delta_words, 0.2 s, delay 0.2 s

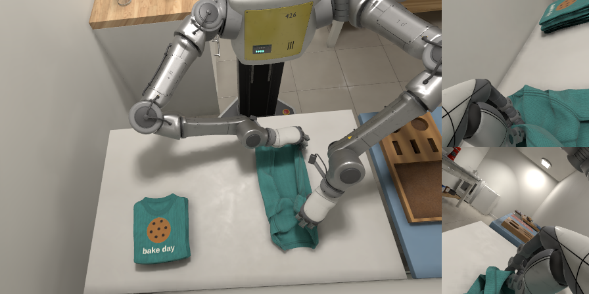R 220 902 455, 45 89 4, 89 -45 8, 0, tips 19 50 132, 27 61 135, 7 61 135, -11 55 132. L 201 875 182, 0 100 0, 60 0 80, 0, tips 19 -50 131, 25 -64 136, 7 -60 135, -11 -55 131. Base. Camera 938, -7 89 44, 100 8 0

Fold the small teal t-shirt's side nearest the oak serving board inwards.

R left 2 down 5 tipright 2t505534479i493475488m499487493r500501500 L left 9 down 23 tipaway 0t504468480i496528487m499513494r500500500 B500500500
